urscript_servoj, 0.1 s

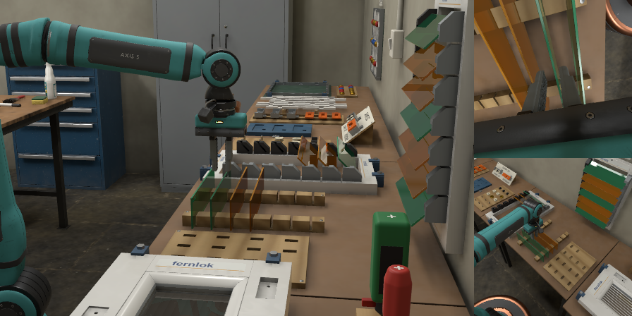R joints 5 -10 109 0 81 -77, 554 -39 114, -1 0 -100, -95 30 1, 20. Base. Camera 393 -1343 483, 14 96 -26, 99 -15 -1
servoj([0.0798, -0.1667, 1.9014, 0.0007, 1.4114, -1.3490])
rq_move(210)
set_base([0.000, 0.000, 0.0000])

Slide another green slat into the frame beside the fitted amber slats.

servoj([0.0794, -0.1655, 1.9151, 0.0009, 1.3964, -1.3488])
